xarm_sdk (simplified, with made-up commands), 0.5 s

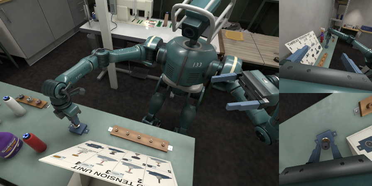R 600 -357 929, -1 0 -100, 3 100 0, 33. L 398 159 1200, 45 -87 -20, -89 -44 -7, 110. Base. Camera 776 64 1509, -60 -30 -74, -46 89 2
right.set_servo_cartesian([600.0, -357.2, 929.4, 179.8, -0.5, 178.0])
right.set_gripper_position(253)
left.set_servo_cartesian([397.6, 159.2, 1199.8, -159.9, -77.4, -83.4])
left.set_gripper_position(850)
base.move(0.0, 0.0, 0.0)

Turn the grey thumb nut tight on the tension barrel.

right.set_servo_cartesian([600.1, -357.2, 928.9, 179.8, -0.5, 179.2])
right.set_gripper_position(168)
left.set_servo_cartesian([397.7, 159.3, 1199.5, -160.0, -77.4, -83.4])
base.move(-0.1, 0.0, 0.0)
